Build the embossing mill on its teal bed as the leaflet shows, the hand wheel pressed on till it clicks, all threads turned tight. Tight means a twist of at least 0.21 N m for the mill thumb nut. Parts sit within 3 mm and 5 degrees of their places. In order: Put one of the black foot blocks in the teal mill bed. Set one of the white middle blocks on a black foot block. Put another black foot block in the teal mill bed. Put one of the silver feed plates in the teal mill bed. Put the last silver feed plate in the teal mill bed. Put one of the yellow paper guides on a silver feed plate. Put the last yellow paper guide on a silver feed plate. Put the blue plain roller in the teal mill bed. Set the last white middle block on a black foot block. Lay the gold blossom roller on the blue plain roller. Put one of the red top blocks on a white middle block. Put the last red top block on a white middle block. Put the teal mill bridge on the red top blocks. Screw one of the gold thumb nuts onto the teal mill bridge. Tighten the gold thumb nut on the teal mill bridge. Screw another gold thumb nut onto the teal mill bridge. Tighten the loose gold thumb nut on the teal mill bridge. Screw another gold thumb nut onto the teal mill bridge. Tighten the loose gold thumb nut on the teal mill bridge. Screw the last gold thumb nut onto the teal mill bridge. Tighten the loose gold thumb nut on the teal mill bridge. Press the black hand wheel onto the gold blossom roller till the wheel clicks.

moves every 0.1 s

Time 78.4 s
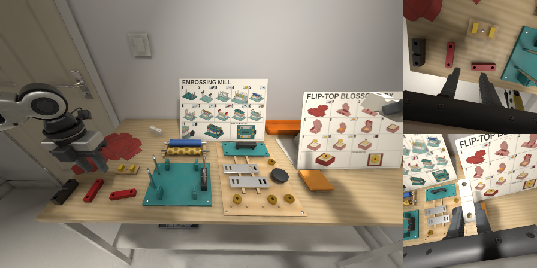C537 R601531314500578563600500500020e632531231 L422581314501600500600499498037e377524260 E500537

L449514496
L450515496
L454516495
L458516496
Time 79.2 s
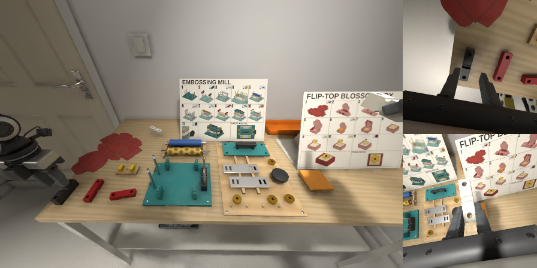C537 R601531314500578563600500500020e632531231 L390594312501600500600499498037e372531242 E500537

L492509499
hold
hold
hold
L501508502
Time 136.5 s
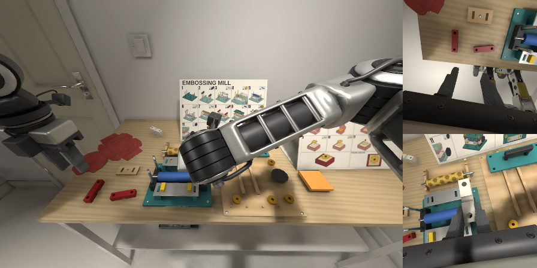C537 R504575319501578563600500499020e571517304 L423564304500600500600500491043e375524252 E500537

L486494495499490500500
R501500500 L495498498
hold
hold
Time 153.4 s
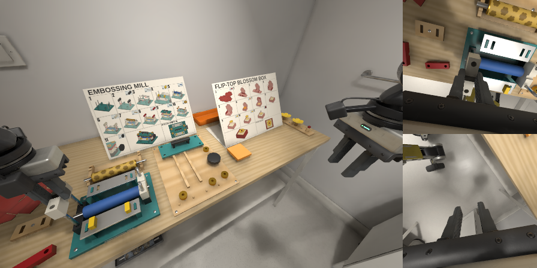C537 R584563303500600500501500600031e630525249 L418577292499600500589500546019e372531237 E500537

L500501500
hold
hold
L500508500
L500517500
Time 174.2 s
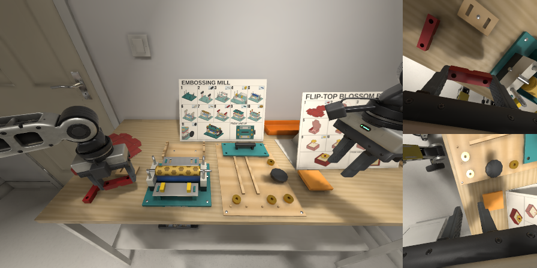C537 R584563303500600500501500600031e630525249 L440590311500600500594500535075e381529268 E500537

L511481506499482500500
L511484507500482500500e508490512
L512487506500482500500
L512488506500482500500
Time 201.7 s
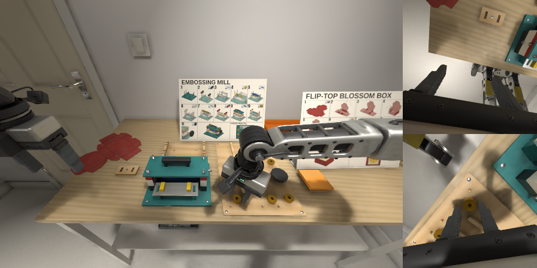C537 R531601305500600500417500556034e601533293 L418562302500600500600500500087e374527248 E500537

R501512500500491500500
R500512500500495500500
R499511500500498500500
R500507500
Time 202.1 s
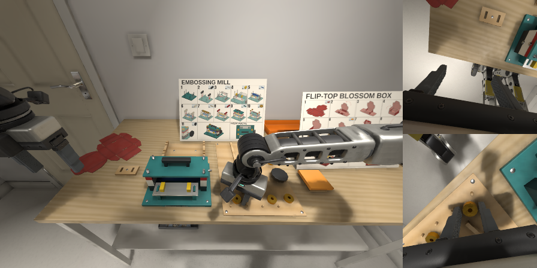C537 R531606305500600500413500548034e600536293 L418562302500600500600500500087e374527248 E500537

hold
hold
hold
R500500500500500500466
hold
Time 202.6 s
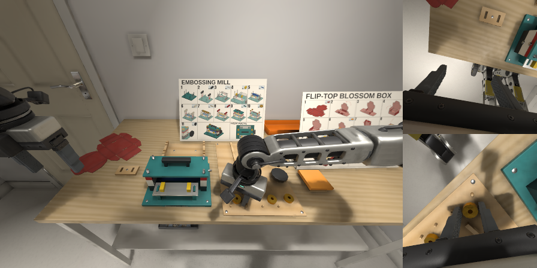C537 R531607305500600500413500548026e600536293 L418562302500600500600500500087e374527248 E500537

hold
hold
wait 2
R497487501500498500500
R493473503500495500500
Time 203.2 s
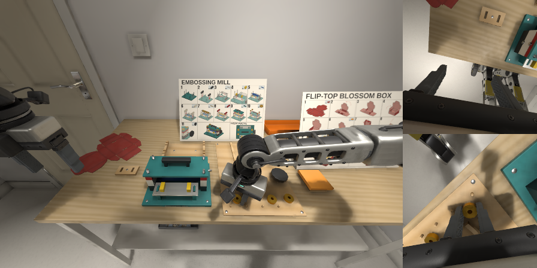C537 R530605305500600500412500548025e600535293 L418562302500600500600500500087e374527248 E500537

R487466505500489500500
R481466507500484500500
R478466508500482500500
R477467508500482500500
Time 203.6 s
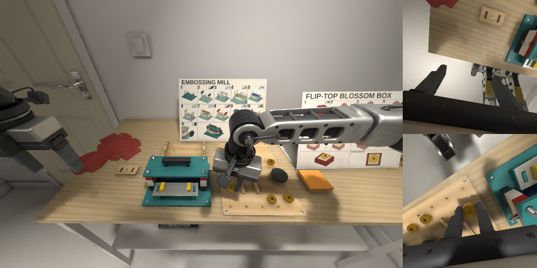C537 R523590308500600500404500528025e594528297 L418562302500600500600500500087e374527248 E500537

R477469508500482500500
R478470508500482500500
R478471508500482500500
R478472508500482500500
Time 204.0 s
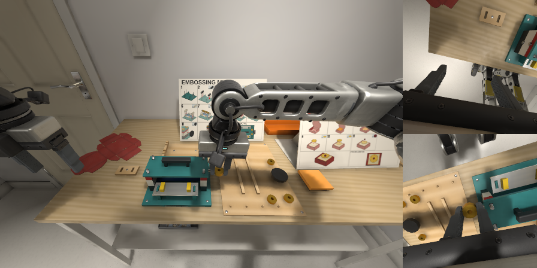C537 R513577312500600500400500501025e585522301 L418562302500600500600500500087e374527248 E500537

R478474507500482500500e479484505
R480478507500484500500
R485490505500488500500
R491501503500492500500
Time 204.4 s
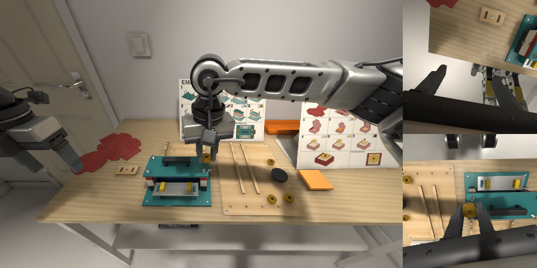C537 R505568315500600499402500478025e576517303 L418562302500600500600500500087e374527248 E500537

R496505502
R499504501
hold
R500501500
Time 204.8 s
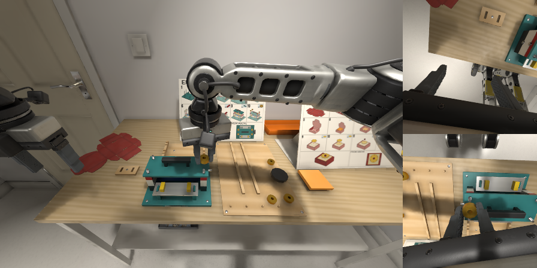C537 R504570315500600500403500475025e575518304 L418562302500600500600500500087e374527248 E500537

R500501500
hold
hold
hold
R500505500
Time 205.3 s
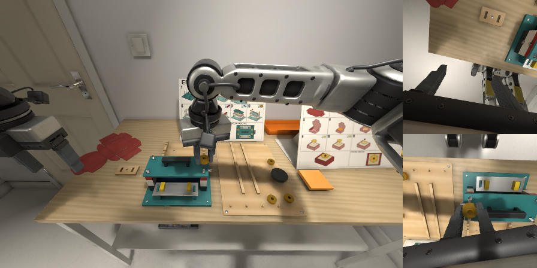C537 R504570315500600500403500475025e575518304 L418562302500600500600500500087e374527248 E500537

R500510500
R500512500
R500512501
R500511500
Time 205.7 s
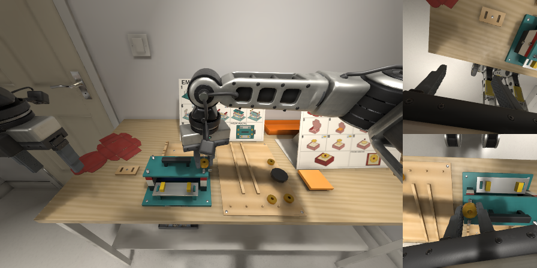C537 R504575315500600500403500475025e575521304 L418562302500600500600500500087e374527248 E500537

R500509500
R500507500
R500505500
hold
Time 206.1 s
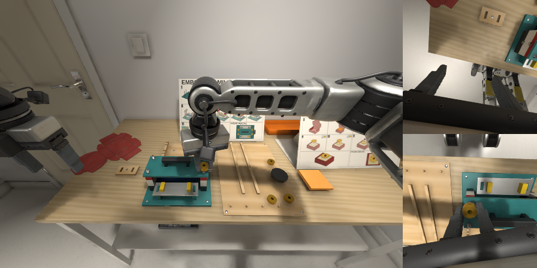C537 R504578315500600500403500475025e575522304 L418562302500600500600500500087e374527248 E500537

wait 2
R500500500
R500501500
R501503500
R501504500
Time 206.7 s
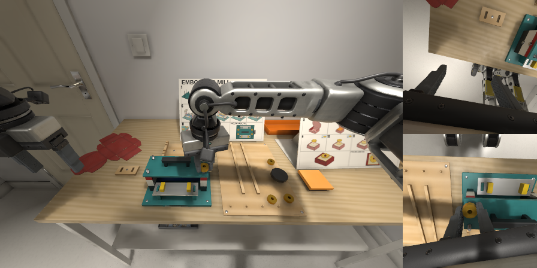C537 R504579315500600500403500475025e575523304 L418562302500600500600500500087e374527248 E500537

R500505500
R500505500
R500506500
R500505500
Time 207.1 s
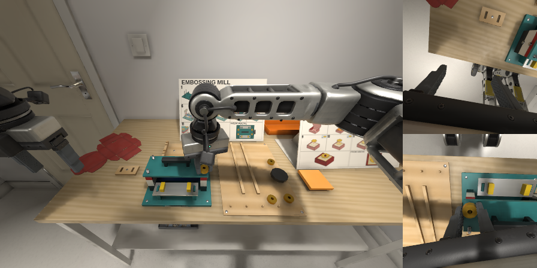C537 R504581315500600500403500475025e575524304 L418562302500600500600500500087e374527248 E500537

R500504500
hold
hold
R501501500500522500500
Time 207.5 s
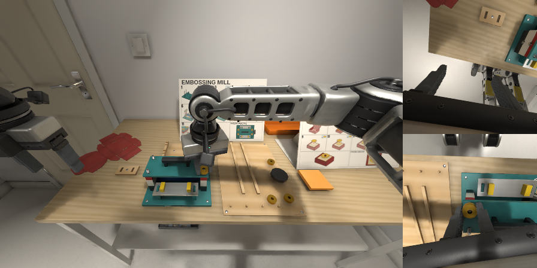C537 R504582315500600500402500479025e575524304 L418562302500600500600500500087e374527248 E500537

R501501500500544500500
R500501500500553500500
R500501500500553500500
R500501500500553500500
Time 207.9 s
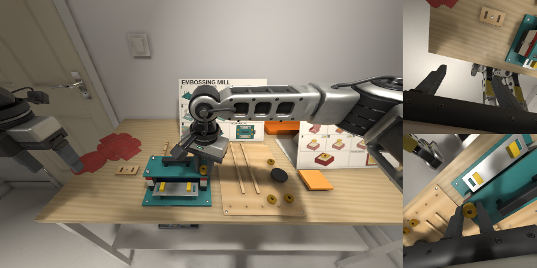C537 R504582315500600500415500552025e575524304 L418562302500600500600500500087e374527248 E500537

R500501500500554500500e501493499
R500501500500554500500
R500501500500554500500
R500501501500553500500
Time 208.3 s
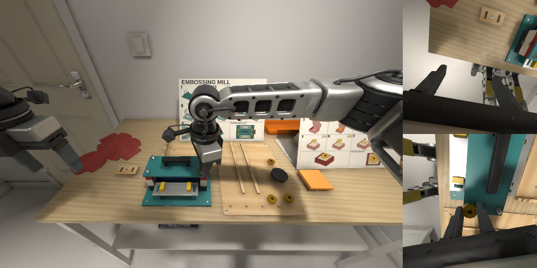C537 R504582315500600500478500598025e575521304 L418562302500600500600500500087e374527248 E500537

R500501501500553500500
R500501501500554500500
R500501501500554500500
R500501501500553500500
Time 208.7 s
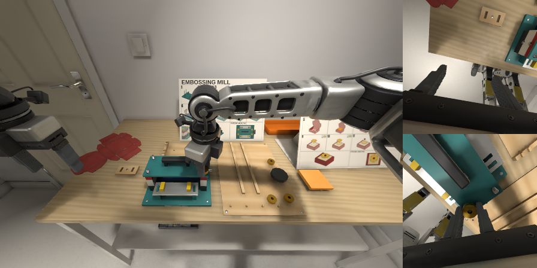C537 R504582315500600500554500584025e575520304 L418562302500600500600500500087e374527248 E500537

R500501501500553500500
R500501501500554500500e500493499
R500501501500554500500
R500501501500553500500
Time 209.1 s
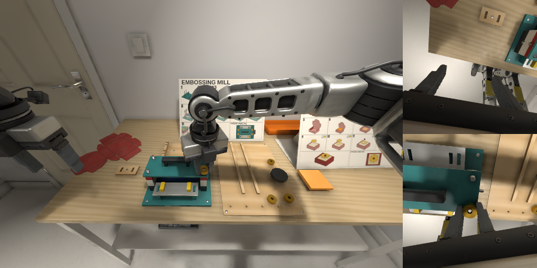C537 R504582315500600500598500520025e575518304 L418562302500600500600500500087e374527249 E500537

R500501501500553500500
R501501501500553500500
R501501501500554500500
R501501501500554500500
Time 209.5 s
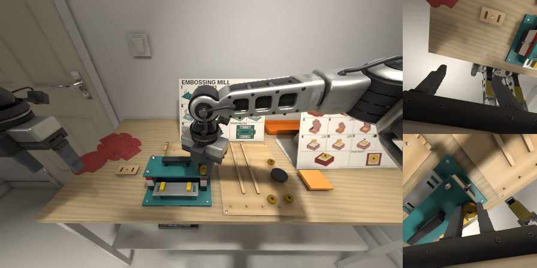C537 R504582315500600500583500444025e574516303 L418562302500600500600500500087e374527248 E500537

R501501501500553500500
R501501501500553500500e499491498
R501501501500550500500
R501501501500532500500
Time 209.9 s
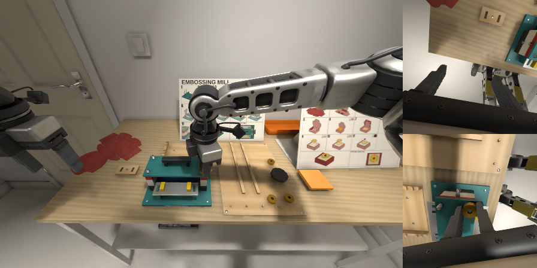C537 R504582315500600500525500403025e574513303 L418562302500600500600500500087e374527248 E500537

hold
hold
hold
R500500500500500500500
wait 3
R500500500500500500511
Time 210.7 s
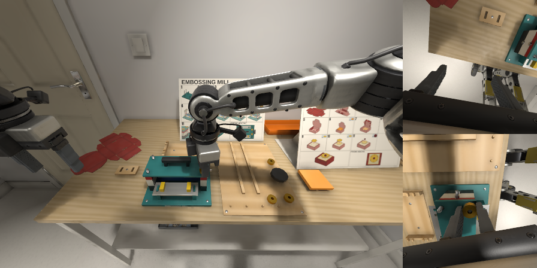C537 R504582315500600500520500402025e574513303 L418562302500600500600500500087e374527248 E500537

hold
hold
hold
R500500500500491500500
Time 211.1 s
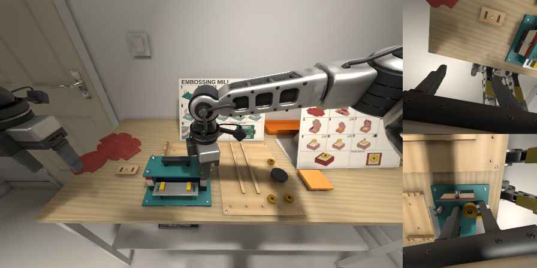C537 R504582315500600500520500402036e574513303 L418562302500600500600500500087e374527248 E500537

R501501501501471500500
R501501501501455500500
R500501500500449500500
R500500500500447500500
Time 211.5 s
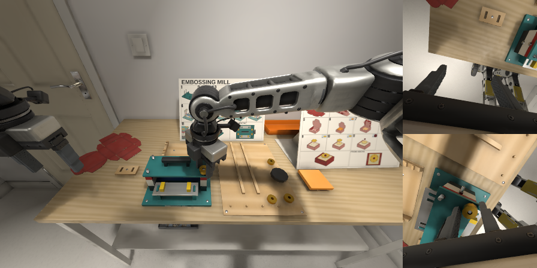C537 R504582315500600500570500428036e574515303 L418562302500600500600500500087e374527248 E500537

R500500500500447500500
R500500500500447500500
R500500500500447500500
R500500500500448500500
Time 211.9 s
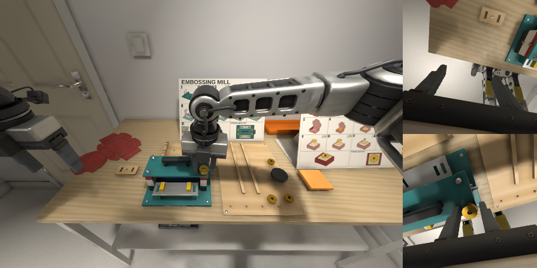C537 R504582315500600500600500499036e575518304 L418562302500600500600500500087e374527248 E500537

R500500500500448500500
R500500500501447500500e500501500
R500500500501447500500
R500500500500447500500
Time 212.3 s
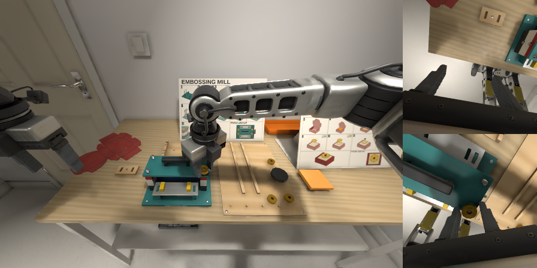C537 R504582315500600500572500570036e575519304 L418562302500600500600500500087e374527248 E500537

R500500500500447500500
R500500500500447500500
R500500500500447500500
R500500500500448500500
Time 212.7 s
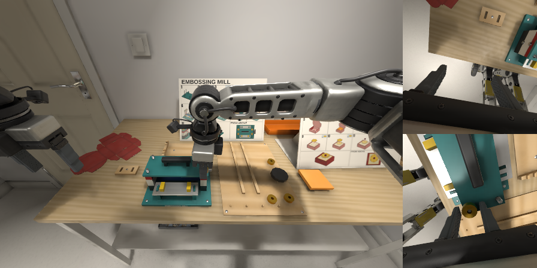C537 R504582315500600500501500600036e575522304 L418562302500600500600500500087e374527248 E500537

R500500500500448500500
R500500500500447500500
R500500500500447500500e500500500
R500500500500447500500
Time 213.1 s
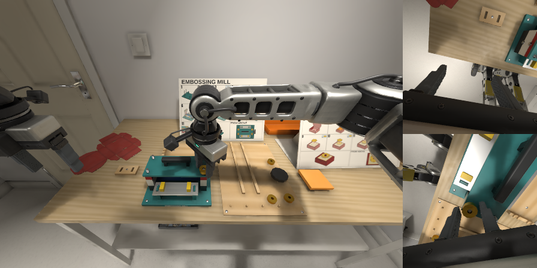C537 R504582315500600500430500572036e576523304 L418562302500600500600500500087e374527248 E500537

R500499500500447500500
R500500500500447500500
R500500500501447500500
R500500500501447500500
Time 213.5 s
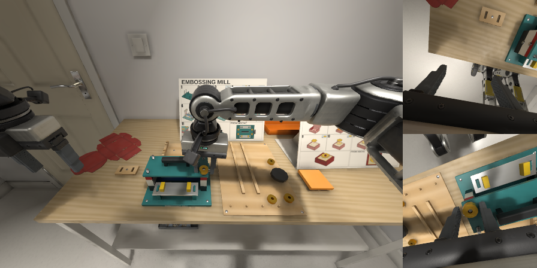C537 R504582315500600500400500501036e576524304 L418562302500600500600500500087e374527248 E500537

R500500500500447500500
R500500500500448499500
R500500500500448499500
R500500500500455500500
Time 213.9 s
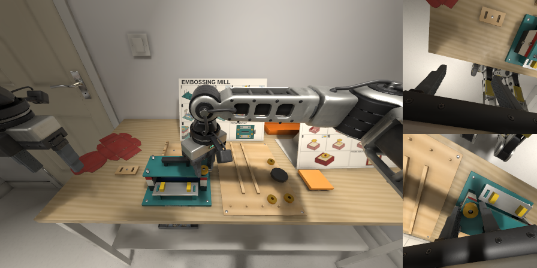C537 R504582315500600500428500430036e575526304 L418562302500600500600500500087e374527248 E500537

R500500500500475500500
hold
R500500500500499500500
R500500500
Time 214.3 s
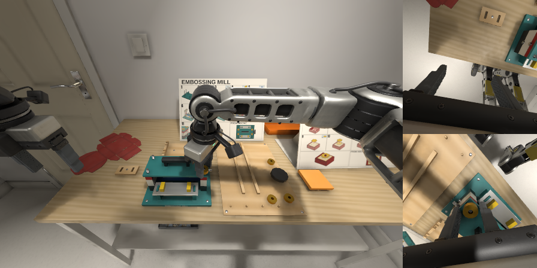C537 R504582315500600500446500416036e576526304 L418562302500600500600500500087e374527248 E500537

hold
R500500500500501500464
hold
hold
hold
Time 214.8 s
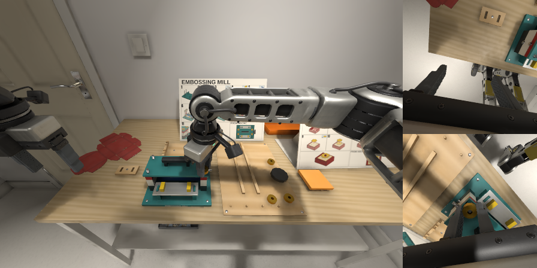C537 R504582315500600500445500416025e576526304 L418562302500600500600500500087e374527248 E500537

R500500501500508500500e499497500
R500500501500528500500
R500500501500545500500
R501500501500552500500
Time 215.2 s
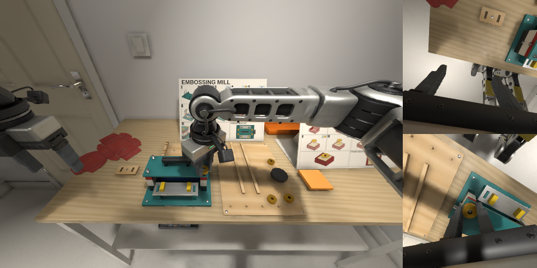C537 R504582315500600500419500441025e576526304 L418562302500600500600500500087e374527248 E500537

R501500501500554500500
R501500501500554500500e501493499
R501500501500553500500
R501500501500553500500
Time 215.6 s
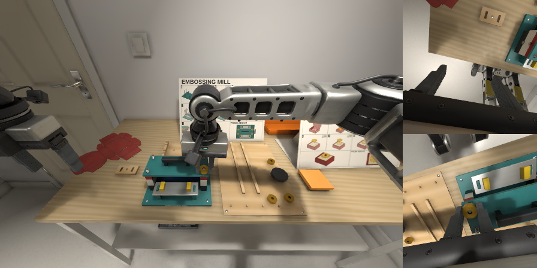C537 R504582315500600500401500515025e576523304 L418562302500600500600500500087e374527249 E500537

R501500501500554500500
R501500501500554500500
R501500501500554500500
R501500501500554500500
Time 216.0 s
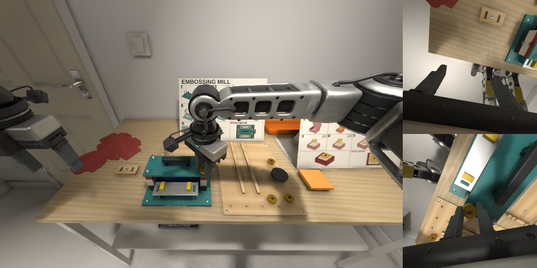C537 R504582315500600500441500581025e575522304 L418562302500600500600500500087e374526248 E500537

R501500501500553500500
R502500501500553500500
R502500501500554500500
R502500501500554500500e501493499
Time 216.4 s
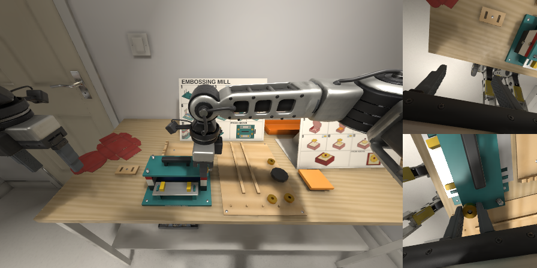C537 R504582315500600500516500599025e575521304 L418562302500600500600500500087e374526248 E500537

R502500500500554500500
R501500500500553500500
R501500500500553500500
R501500500500554500500
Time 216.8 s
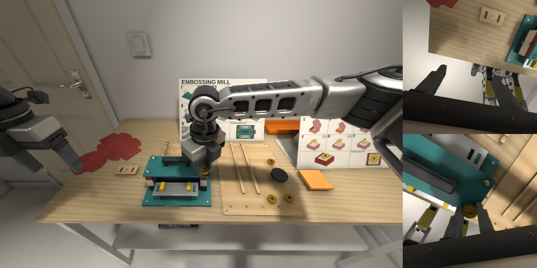C537 R504582315500600500581500559025e575520304 L418562302500600500600500500087e374527248 E500537

R501500500500554500500
R501500500500553500500
R501500500500553500500e499493499
R501500500500553500500
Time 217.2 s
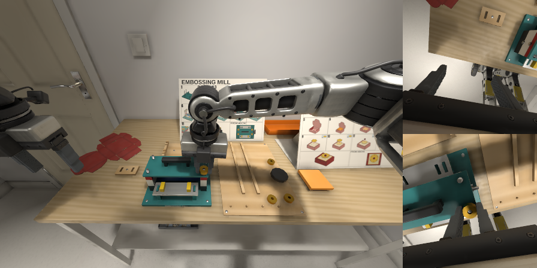C537 R504582315500600500599500483025e575518304 L418562302500600500600500500087e374527248 E500537

R501500500500553500500
R501500500500553501500
R501500500500553501500
R500500500500553500500e499491498
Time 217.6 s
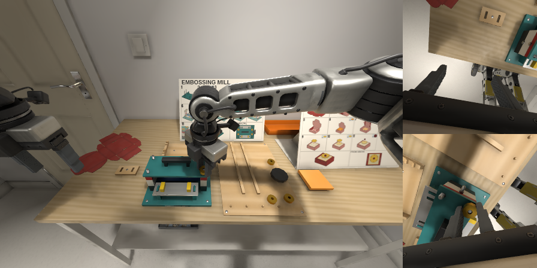C537 R504582315500600500558500418025e575515303 L418562302500600500600500500087e374527248 E500537

R500500500500544500500
R500500500500524500500
R500500500500508500500
hold
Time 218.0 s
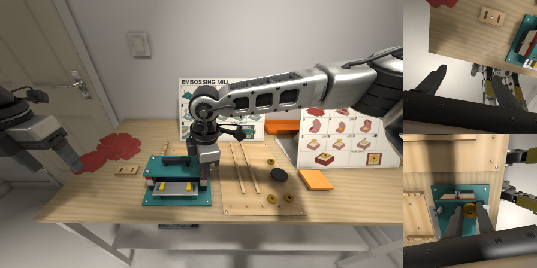C537 R504582315500600500520500402025e574513303 L418562302500600500600500500087e374527248 E500537

hold
R500500500500499500511
hold
R500500500500500500500
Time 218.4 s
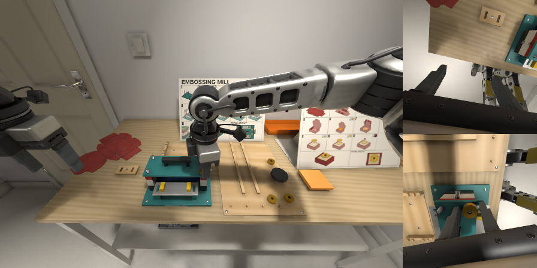C537 R504582315500600500521500402036e574513303 L418562302500600500600500500087e374527248 E500537

hold
R500500500500492500500
R500500500500472500500
R500500500500455500500
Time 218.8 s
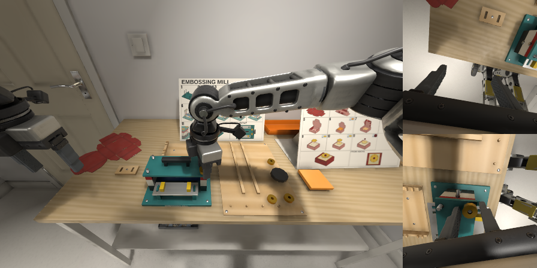C537 R504582315500600500538500407036e574514303 L418562302500600500600500500087e374527248 E500537

R500501500500448500500
R500500501500447500500
R500500501500447500500
R501500500500447500500
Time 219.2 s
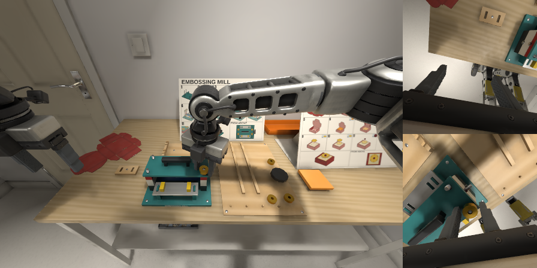C537 R504582315500600500592500460036e575517303 L418562302500600500600500500087e374527248 E500537

R500500500500447500500
R500500500500447500500e502501500
R500500500500447500500
R500500500501448500500
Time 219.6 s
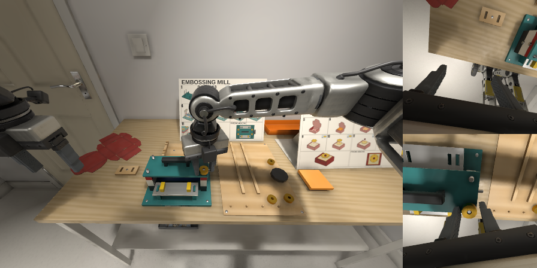C537 R504582315500600500593500537036e575519304 L418562302500600500600500500087e374527248 E500537

R500501500500448500500
R500500500500447500500
R500500500500447500500
R500500499500447500500
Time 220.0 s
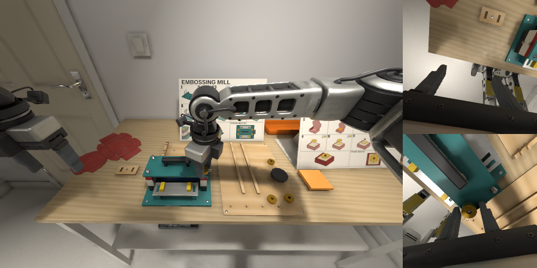C537 R504582315500600500540500592036e575521304 L418562302500600500600500500087e374527248 E500537

R500500500500447500500
R500500500500447500500
R500500500500447500500
R500500500500447500500e500501500
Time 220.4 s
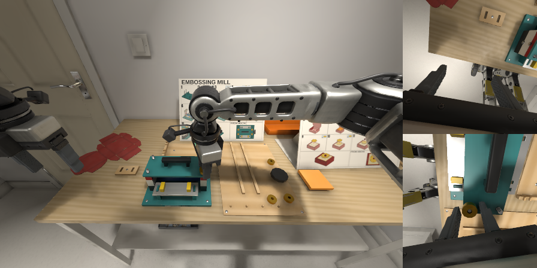C537 R504582315500600500463500593036e575523304 L418562302500600500600500500087e374527248 E500537

R500500500500448500500
R500500500500448500500
R500500500500447500500
R500500500500447500500
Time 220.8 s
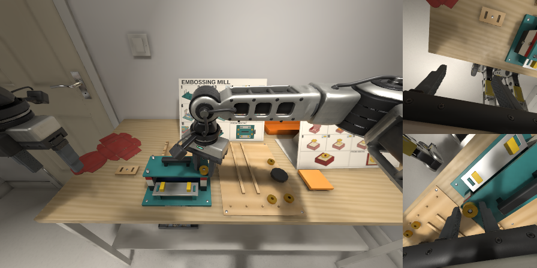C537 R504582315500600500408500540036e576524304 L418562302500600500600500500087e374527248 E500537

R500500500500447500500
R500500500500447500500
R500500500500447500500
R500500500500447500500e500499500
